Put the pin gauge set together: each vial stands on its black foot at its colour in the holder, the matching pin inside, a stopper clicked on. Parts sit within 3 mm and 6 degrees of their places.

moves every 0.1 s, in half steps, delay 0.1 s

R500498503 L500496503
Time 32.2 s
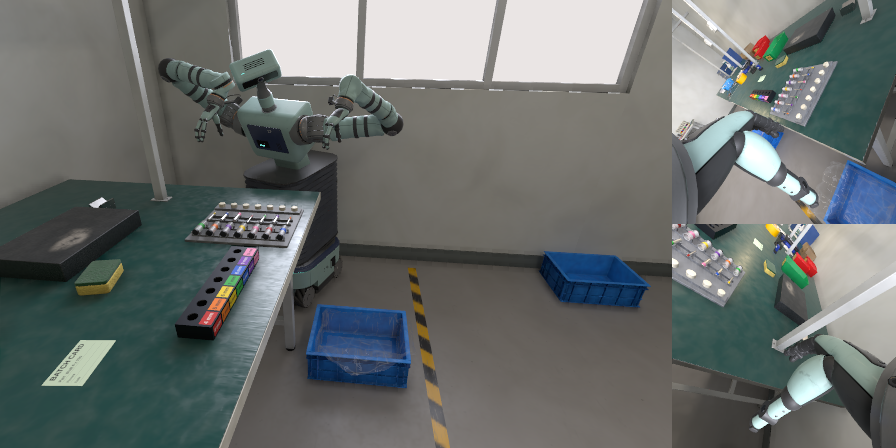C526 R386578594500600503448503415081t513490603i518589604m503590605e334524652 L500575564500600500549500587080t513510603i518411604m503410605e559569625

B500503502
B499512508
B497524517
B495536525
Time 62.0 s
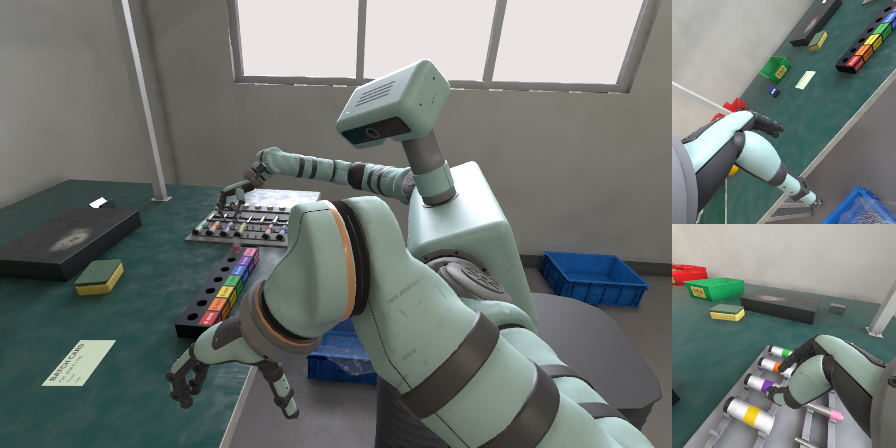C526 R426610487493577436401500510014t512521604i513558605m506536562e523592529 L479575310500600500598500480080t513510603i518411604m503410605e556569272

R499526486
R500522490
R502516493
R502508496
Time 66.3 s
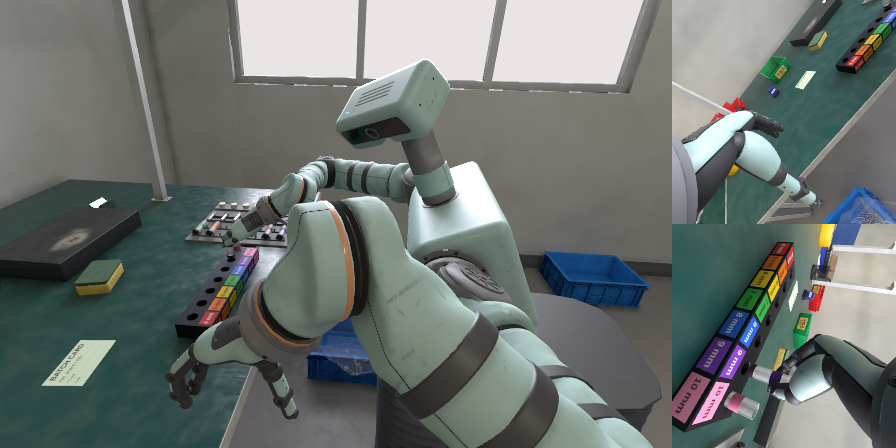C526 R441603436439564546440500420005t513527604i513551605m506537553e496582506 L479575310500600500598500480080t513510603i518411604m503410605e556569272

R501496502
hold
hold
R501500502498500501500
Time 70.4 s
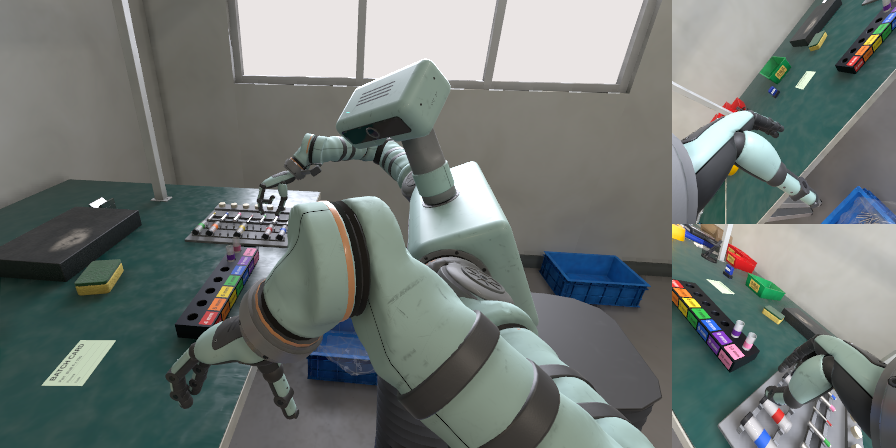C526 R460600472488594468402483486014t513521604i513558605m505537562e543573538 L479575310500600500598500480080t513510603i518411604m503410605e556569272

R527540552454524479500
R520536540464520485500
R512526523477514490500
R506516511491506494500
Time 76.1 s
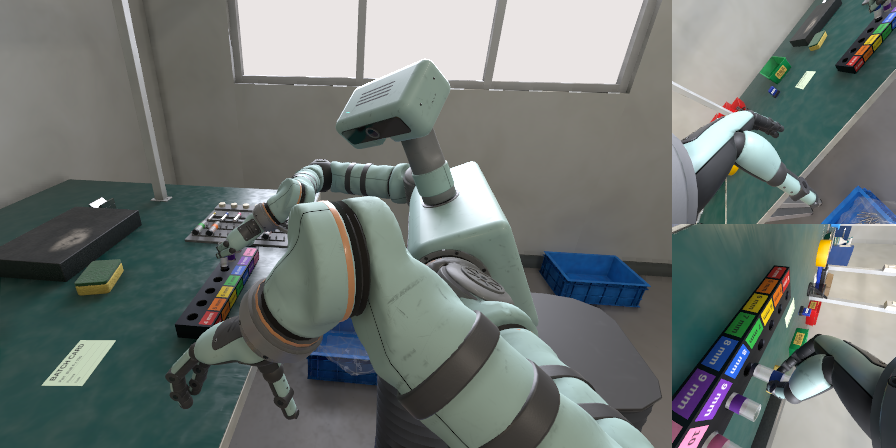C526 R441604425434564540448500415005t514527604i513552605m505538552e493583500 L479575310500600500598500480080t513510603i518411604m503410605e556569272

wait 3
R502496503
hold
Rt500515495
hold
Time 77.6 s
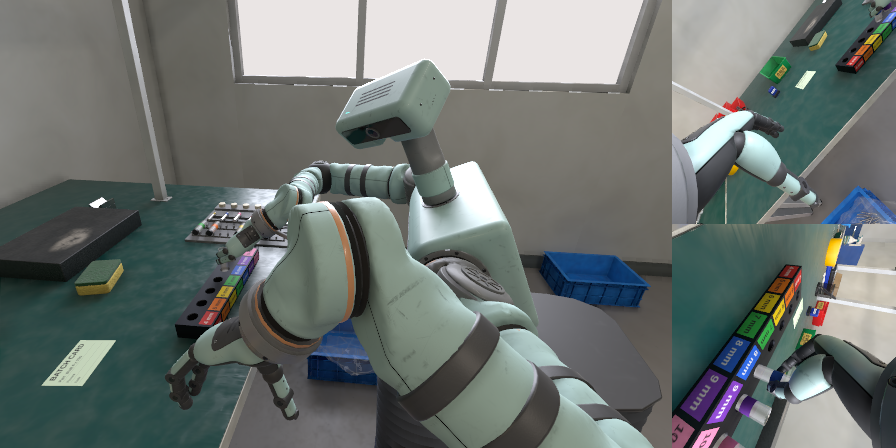C526 R440608426436564543448505415005t514527604i513552605m505538552e492584499 L479575310500600500598500480080t513510603i518411604m503410605e556569272

R503512500
R503506500
hold
hold
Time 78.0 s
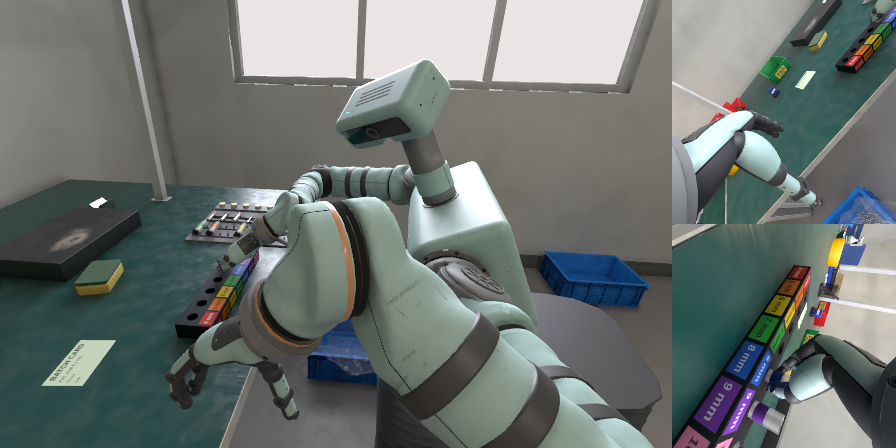C526 R440612426436564543448505415005t514527604i513552605m505538552e493587499 L479575310500600500598500480080t513510603i518411604m503410605e556569272

Rt500511496i502488496
Rt500504499i501496499
Rt500499500i500501500
Rt500499500
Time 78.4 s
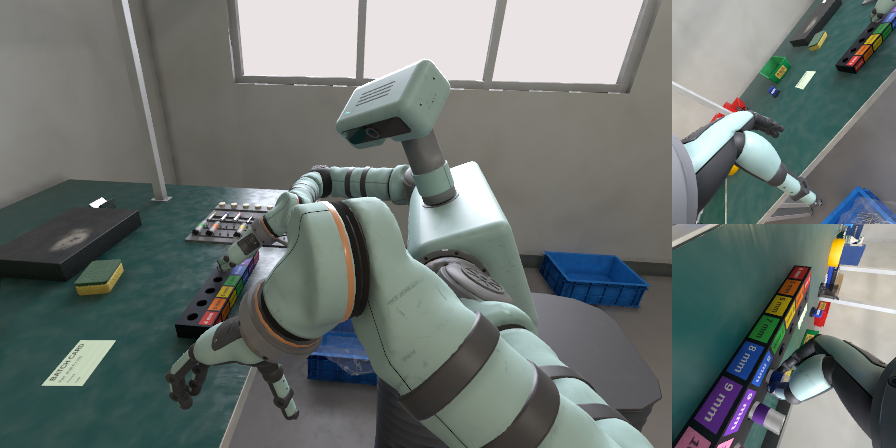C526 R440612426436564543448505415006t514526604i513552605m505538552e493587499 L479575310500600500598500480080t513510603i518411604m503410605e556569272

Rt500498500i500502500
Rt500498500i500502500
Rt500496500i500504500m500500501
Rm500499505
Rm500498506
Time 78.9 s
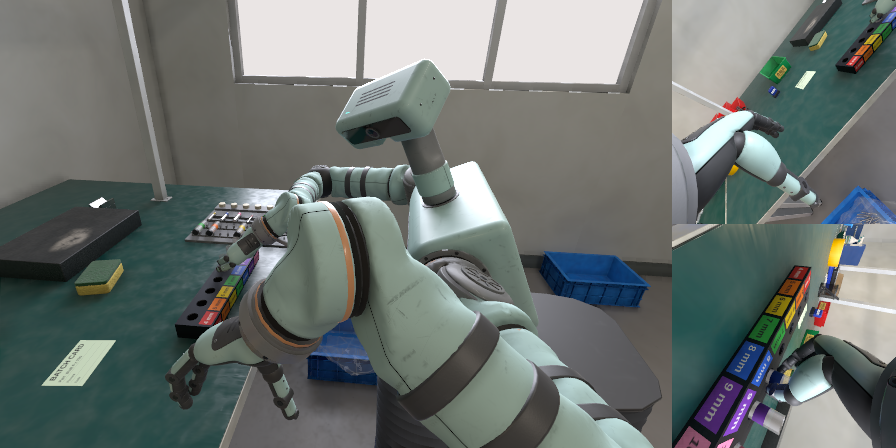C526 R440612426436564543448505415011t513524604i513555605m505538552e493587499 L479575310500600500598500480080t513510603i518411604m503410605e556569272

Rm500499507
R503494500m500500505
R507480500m500500504
R509460498t500499500e496472498
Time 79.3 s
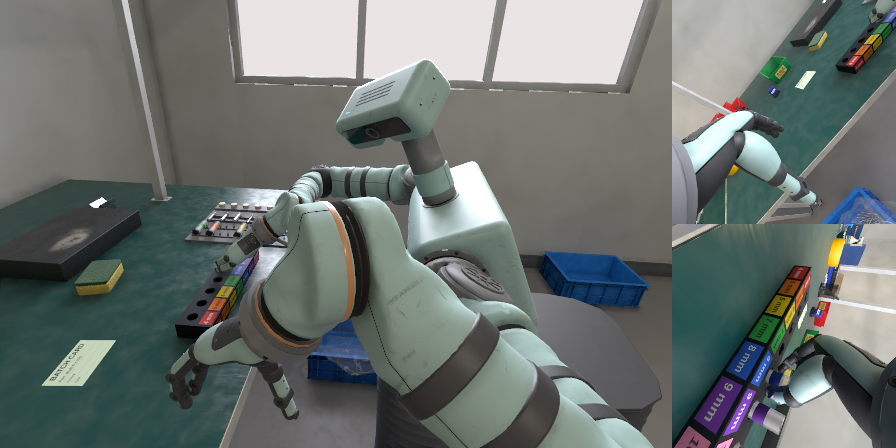C526 R440612426436564543448505415013t513521604i513558606m505536560e493587499 L479575310500600500598500480080t513510603i518411604m503410605e556569272

R502426509493504498500e498450504
R492398523484510492500
R477404547472518486500
R466428568458526481500
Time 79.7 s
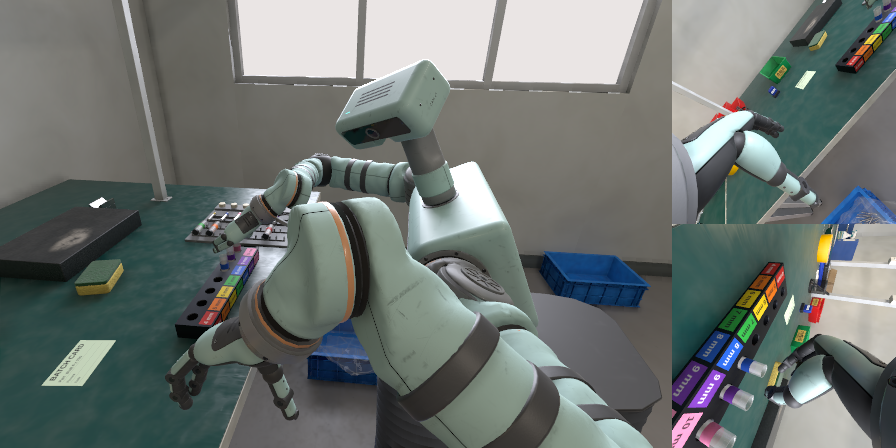C526 R440597428439568541445502417014t513521604i513558606m505536562e493577500 L479575310500600500598500480080t513510603i518411604m503410605e556569272

R460456577453528477500
R460476580453528477500
R460490577453530480500
R460498577453530480500
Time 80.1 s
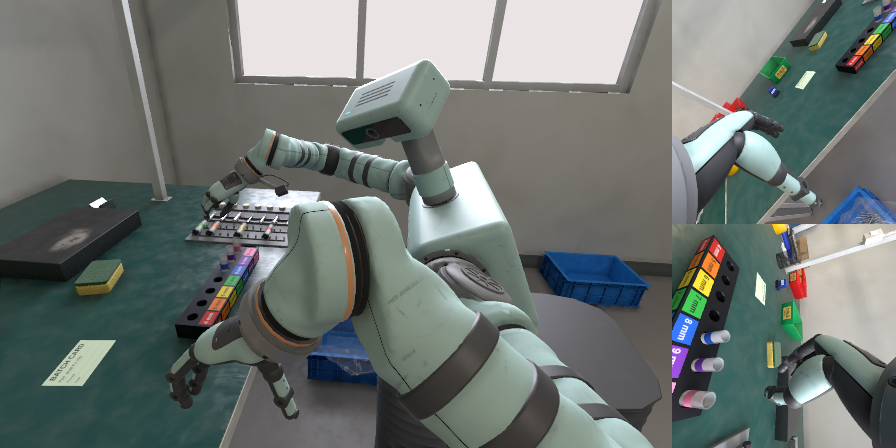C526 R431587445462590522426485435014t513521604i513558606m505536562e501575512 L479575310500600500598500480080t513510603i518411604m503410605e556569272

R461508579453528477500
R461514579453528477500
R460518577454530479500
R460522577454530479500
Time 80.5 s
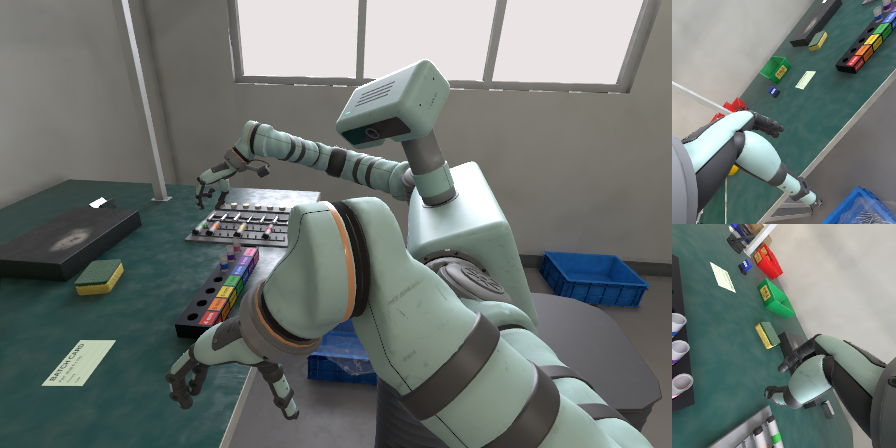C526 R424590459478598498412479456014t513521604i513558606m505536562e505578517 L479575310500600500598500480080t513510603i518411604m503410605e556570272

R461528579453530480500
R462534576453530480500
R462538573454528479500
R464544572454528479500
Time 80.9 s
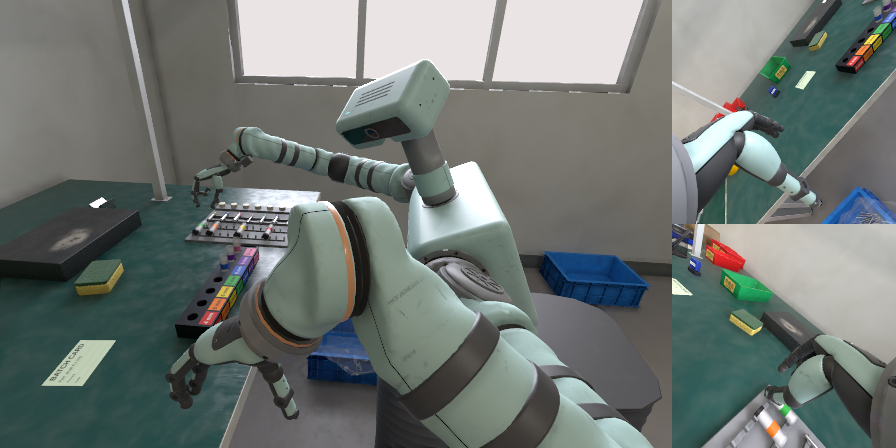C526 R415596475490593466403484485014t513521604i513558606m505536562e507584519 L479575310500600500598500480080t513510603i518411604m503410605e556570272

R467548562458526481500
R473546550465524483500
R483536528478516491500
R494522509490508497500
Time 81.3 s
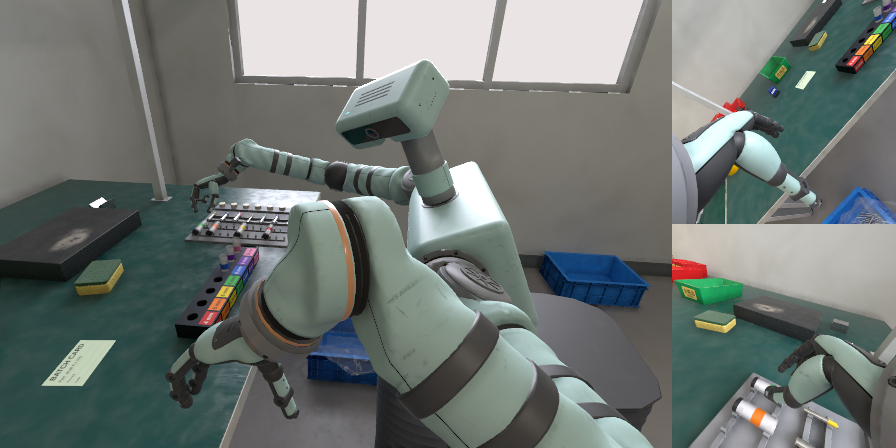C526 R408606488494579439400498507014t513521604i513558606m505536562e506589516 L479575310500600500598500480080t513510603i518411604m503410605e556570272

R500510500
R502500499
hold
R503496500
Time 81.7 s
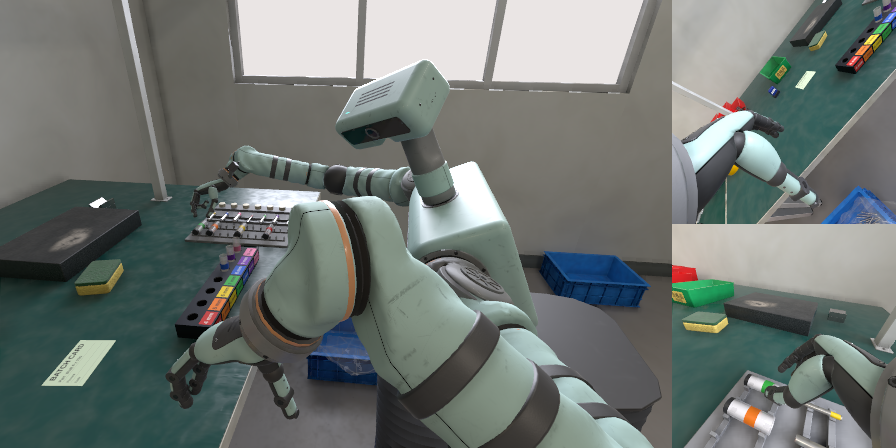C526 R406610489493577436401499511014t513521604i513558606m505536562e505591516 L479575310500600500598500480080t513510603i518411604m503410605e556570272

R502498499
R501508492500498500500
R502520486
R500526487
R500524490502498499500
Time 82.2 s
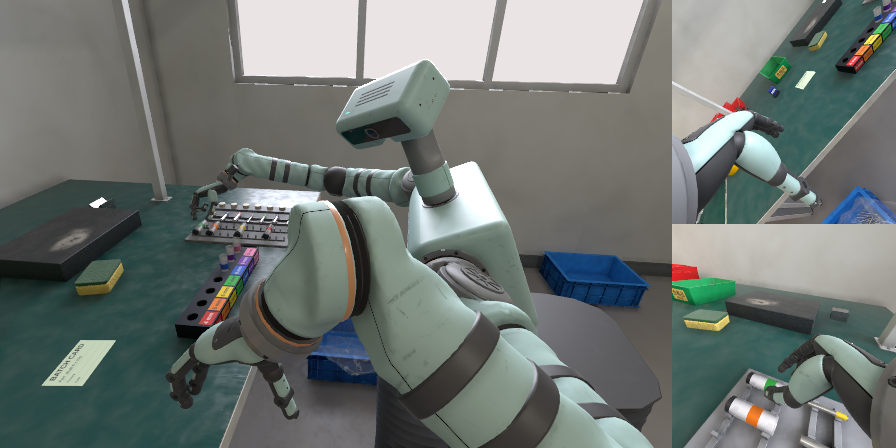C526 R406612488493577436400499510014t513521604i513558606m505536562e505593515 L479575310500600500598500480080t513510603i518411604m503410605e556569272

R501516494
R503506498500500500500
hold
R503498500
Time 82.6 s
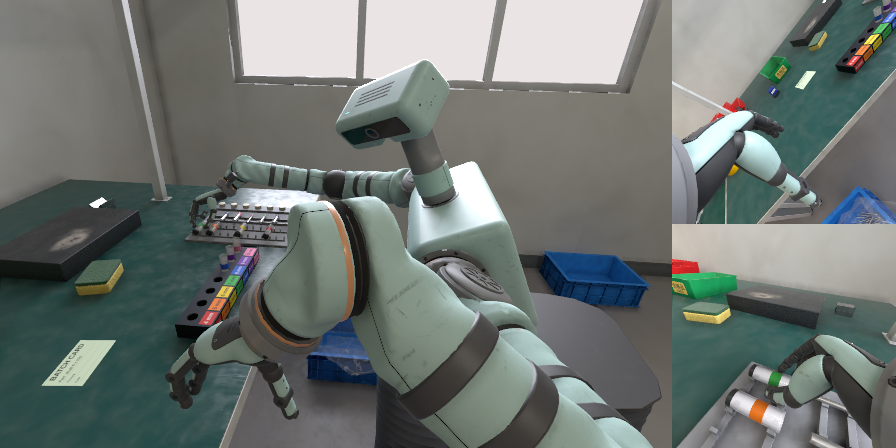C526 R406617486494577436400500509014t513521604i513558606m505536562e505595514 L479575310500600500598500480080t513510603i518411604m503410605e556570272

hold
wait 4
R504496499
hold
hold
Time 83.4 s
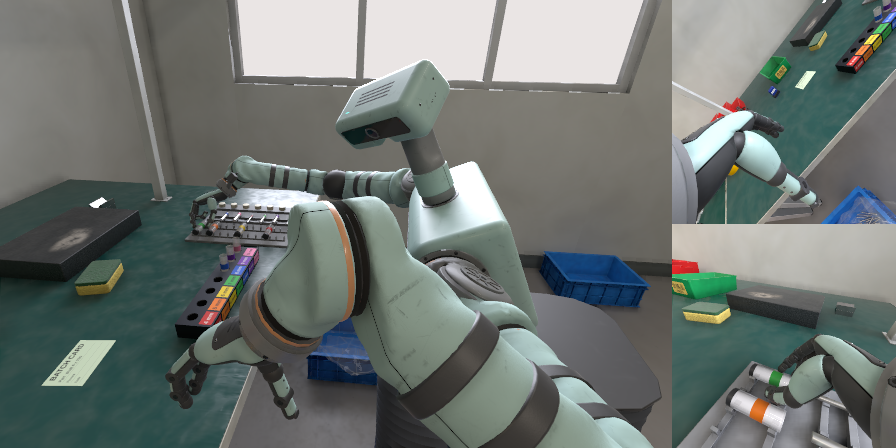C526 R406617486494577436400500509014t513521604i513558606m505536562e505595514 L479575310500600500598500480080t513510603i518411604m503410605e556570272

hold
Rt500505500i500494500
hold
Ri500494500
Rt499504500i500494500
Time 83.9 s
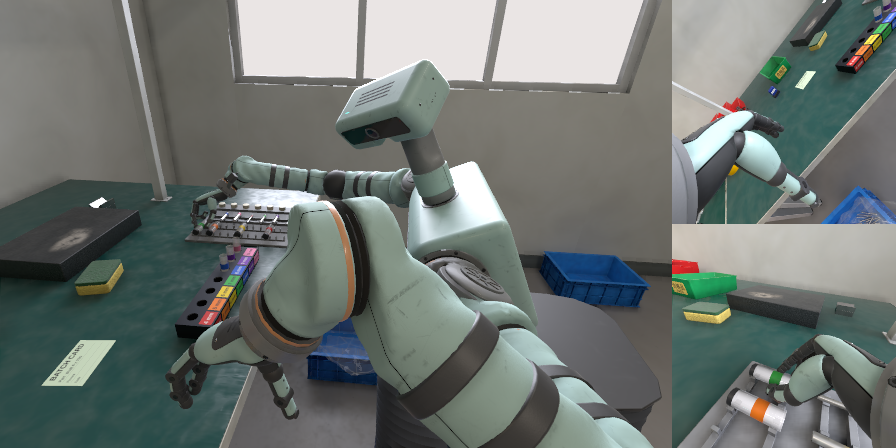C526 R406617486494577436400500509008t513524604i513553606m505536562e505595514 L479575310500600500598500480080t513510603i518411604m503410605e556570272

Rt499504500i500499500
Rt500502499i501495498
Rt501508497i502489496m500500499
Rt502514495i503483494m500500497
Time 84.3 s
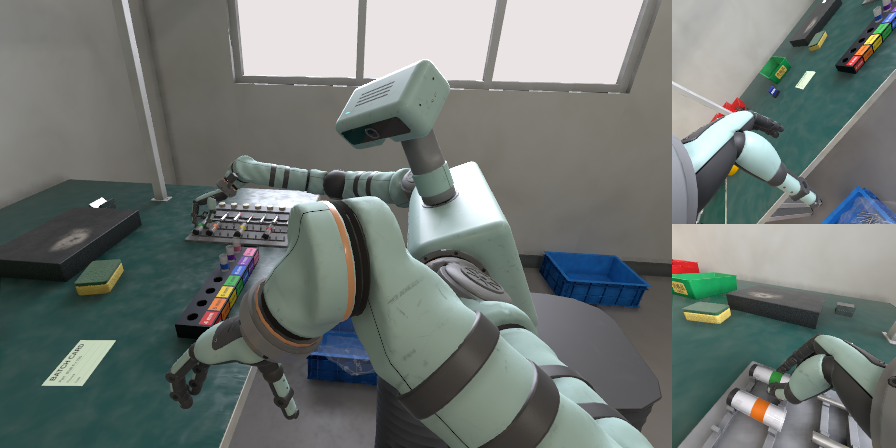C526 R406617486494577436400500509006t513525604i513552606m505536562e505595514 L479575310500600500598500480080t513510603i518411604m503410605e556569272

Rt502515495i503483494
Rt501515495m500500497
R504486499m500500497
R503470498
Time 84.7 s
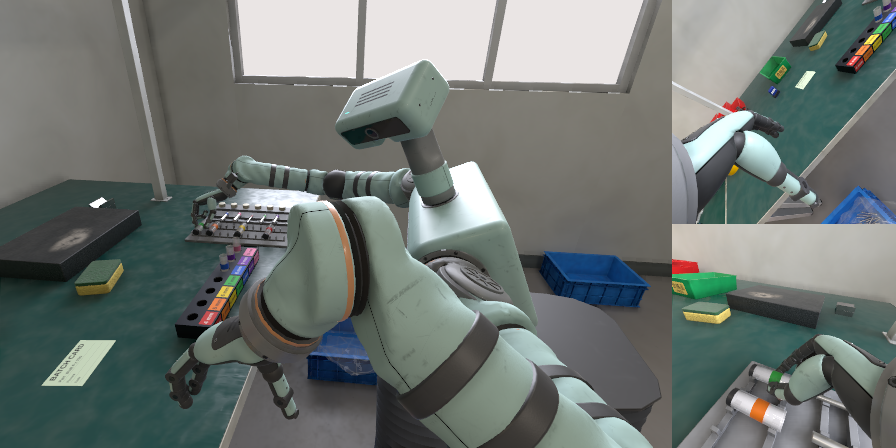C526 R406617486494577436400500509005t513526604i514551605m506536559e505595514 L479575310500600500598500480080t513510603i518411604m503410605e556570272

R511450482509492506500m500500497
R525430454526482515500
R535426434538476521500
R539434426541472525500t503515495m500500498
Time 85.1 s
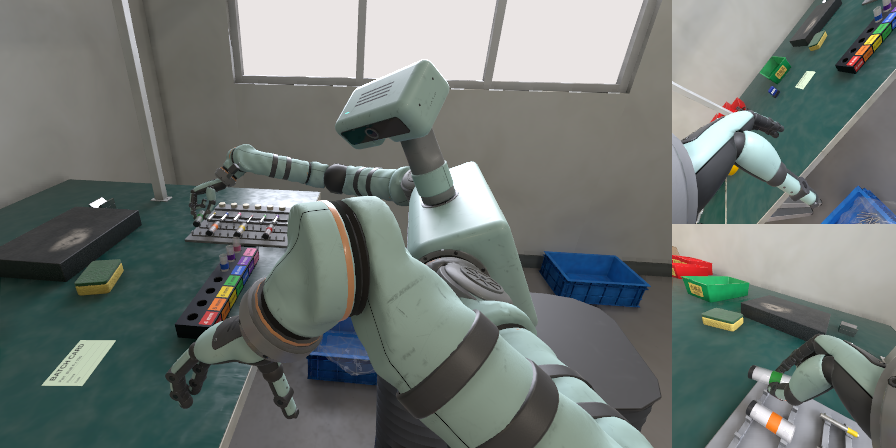C526 R409605479493585447400492500005t513526604i514551605m506536555e505591516 L479575310500600500598500480080t513510603i518411604m503410605e556570272

R540446420544470525500
R542456419544470525500
R541462422544470525500
R541466422544468525500m500501499
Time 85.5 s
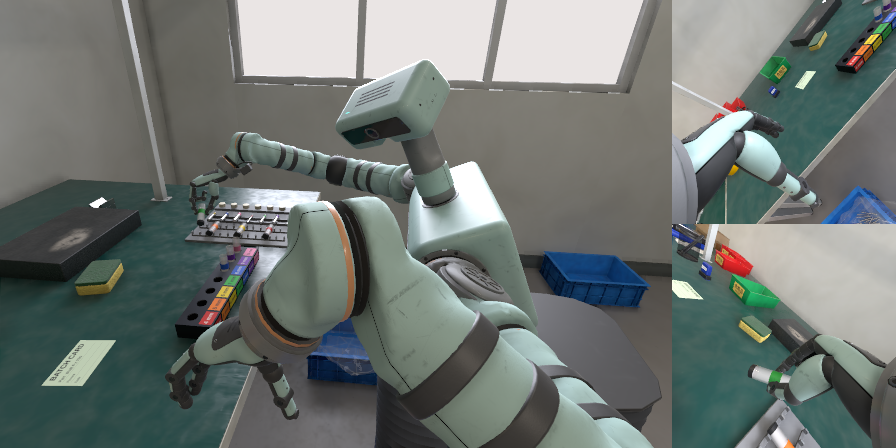C526 R417595463484596475406478473005t514526604i514551605m506536554e505584517 L479575310500600500598500480080t513510603i518411604m503410605e556569272

R543472421544468525500
R543476421544470525500
R541480422544470525500
R541484422544470525500
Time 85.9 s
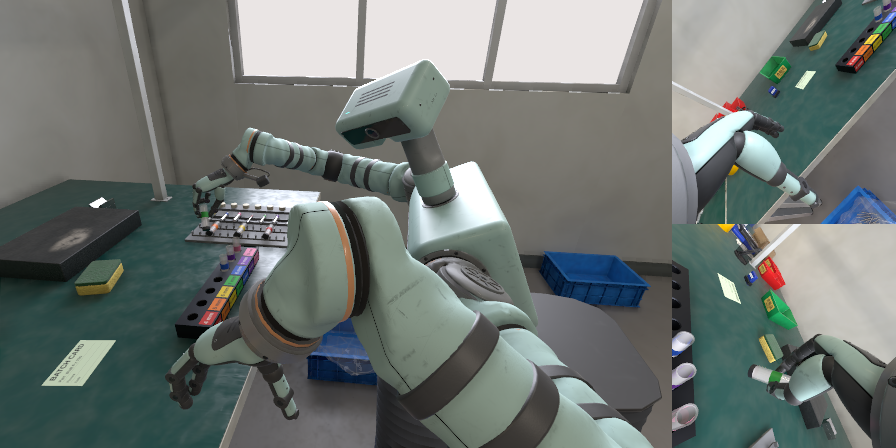C526 R425590446468595504421475444005t514526604i514551605m506537553e501580513 L479575310500600500598500480080t513510603i518411604m503410605e556569272

R543492423544470525500
R544498422544470525500
R544510425544470525500
R544526425544470525500
